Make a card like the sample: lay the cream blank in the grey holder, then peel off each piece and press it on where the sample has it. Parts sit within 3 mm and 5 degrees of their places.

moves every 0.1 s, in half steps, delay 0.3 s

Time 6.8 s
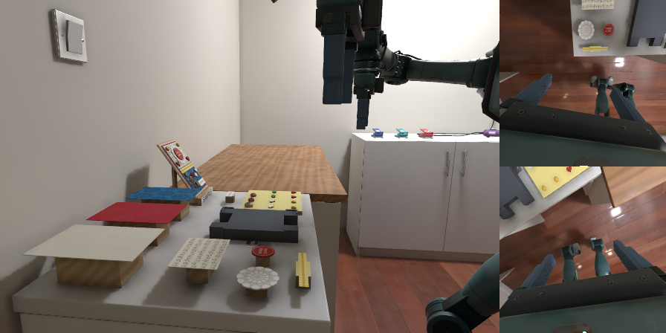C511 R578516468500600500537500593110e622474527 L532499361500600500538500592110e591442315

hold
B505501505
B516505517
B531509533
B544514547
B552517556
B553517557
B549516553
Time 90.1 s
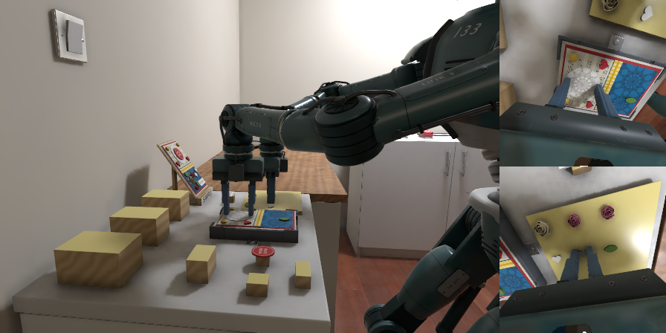C511 R519568475500600499512500599016e571496527 L497563433500600500599500488046e539509371

hold
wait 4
L500500500
R500500498 L502492498
R500486486 L504478485
R497468464 L508470467500500500505
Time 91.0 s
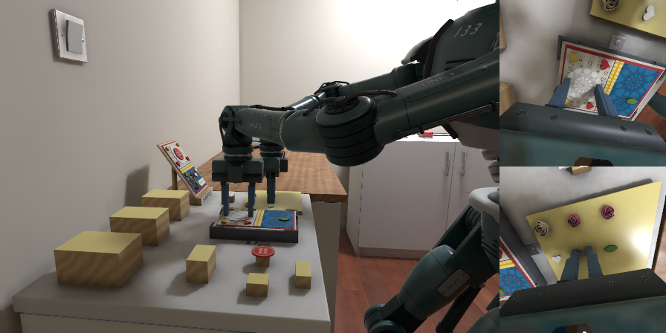C511 R519568475500600499512501599016e571496527 L497563433500600500599500487046e539509372

R490462429 L517480433
R486466397 L527496401
R486472385502502502500 L529504385
R487478391 L531504385
R491492420 L532504391500502498500
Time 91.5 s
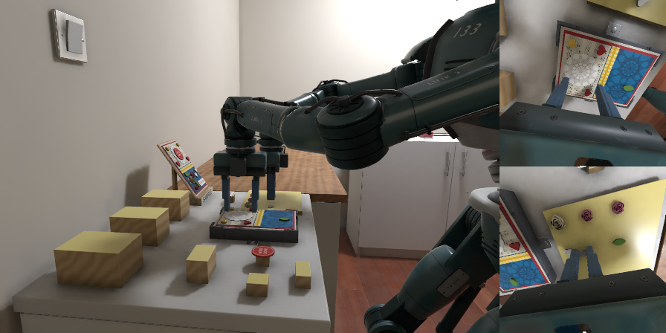C511 R518563467500600499512501599016e567495523 L499559426500600500599500487051e538510362

R496502452 L529506399
R497506478 L520510427
R499504490 L512510456
L505508479
L503504492
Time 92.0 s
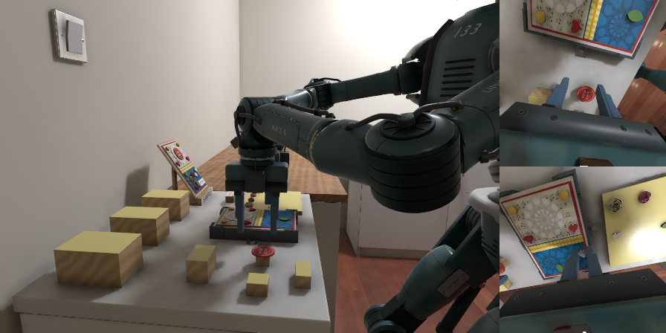C511 R516559443500600500513500599016e556495506 L507560397500600501599500487051e545514333

hold
hold
hold
hold
hold
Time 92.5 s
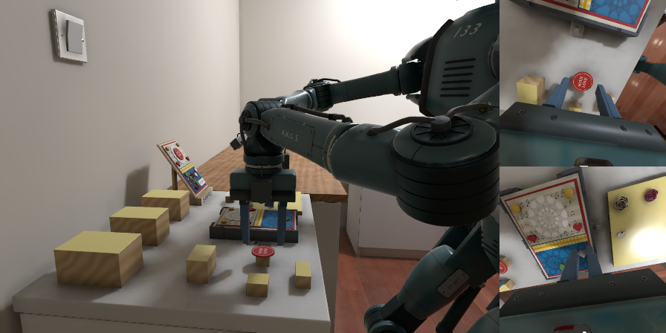C511 R515559442500600500513500599016e555495505 L509561391501600500599499487051e548514327

R500514500 L500516498
R500526500498500498500 L500530498
R500522500 L500526500
R500510500500500500500 L498510500
R500504502 L500504500
R500502500500500500510 L500502500
R500500500500500500504
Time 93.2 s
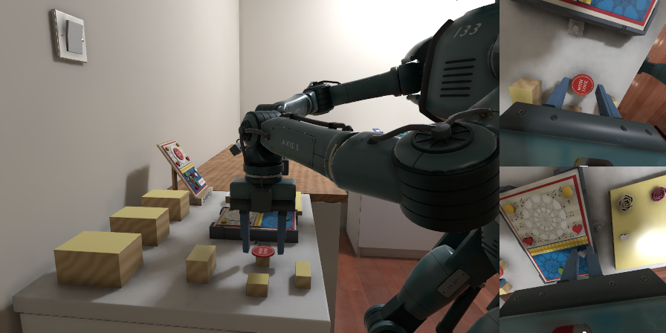C511 R515563442501600499513501599016e555497505 L509565390501600500599499487051e548516327

L500500500500500500485
R500494500
R500492500
R500492500
hold
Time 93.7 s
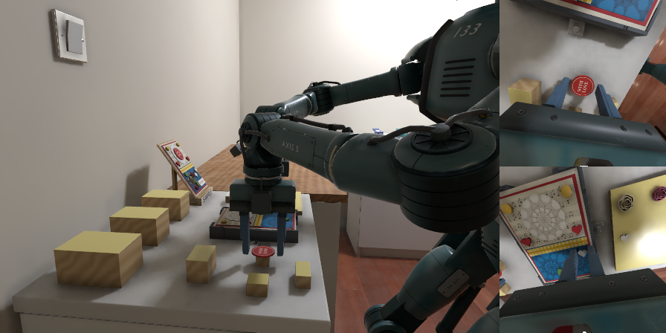C511 R515563442500600500513500599020e555498505 L509566390501600500599499487046e549516327

hold
R500500500500500500487
hold
hold
hold
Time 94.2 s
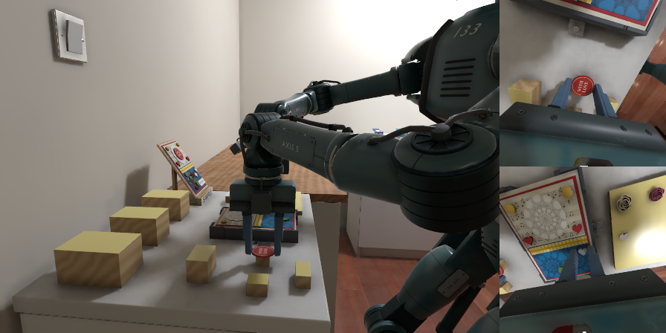C511 R515562442500600500513500599020e555497505 L509566390501600500599499487041e549516327

R500502500
R500506500
R500510500
R500508500
hold
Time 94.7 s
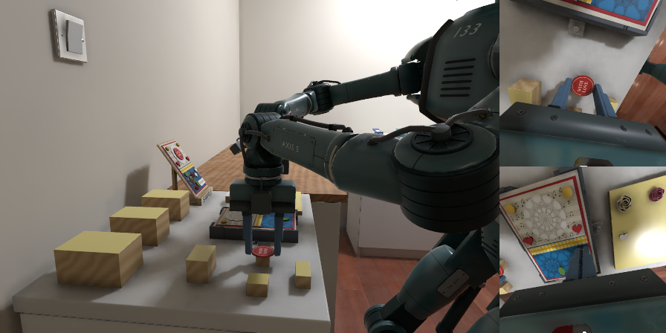C511 R515562442500600500513500599004e555497505 L509566390501600500599499487041e549516327

hold
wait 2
R500498500
R500490502500502500500 L498496502
R502482512500512500500 L496484515
R503480524500526500518 L490470534
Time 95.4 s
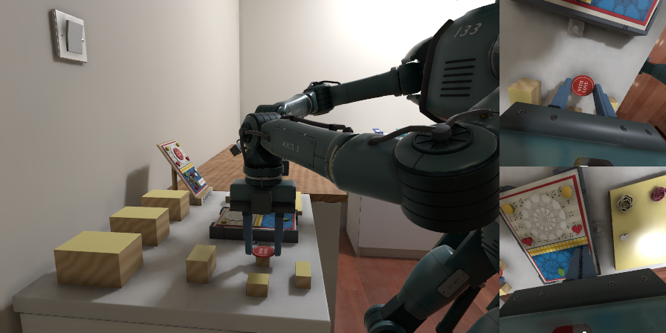C511 R515563442500600500513500599004e555497505 L509566390501600500599499487041e549516327

R505488540500544500500 L481472569e468484561
R507496552500558500500 L473480601
R508502557500562500500 L469484613
R508504557500564500500 L469486613500500502500
R508504557500564500500 L470488609
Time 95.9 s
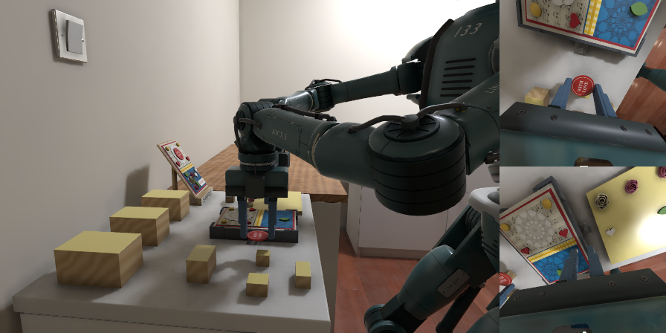C511 R516559448500600500537500593022e557496509 L506561401501600500599499487041e545514334

R508504557500564500500 L473492601
R508504557500564500500 L480500575
R510504555500564500500 L488506544
R510504555500564500500 L493506521
R508504557502564500500 L497504510
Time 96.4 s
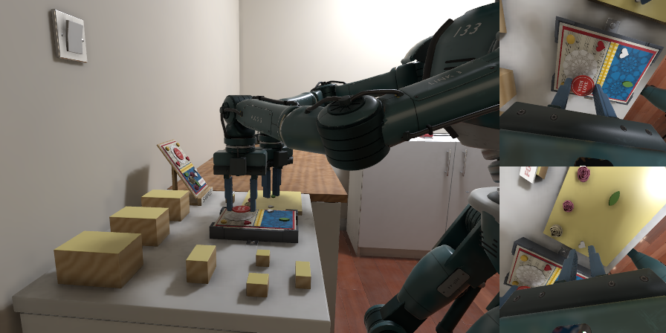C511 R518560464500600499583500556022e565496520 L498558429501600500599499487041e538509364

R508506561502562500500
R509508563500558500500e535494532
R509510551500538500500
R505508538500518500500
R503506522
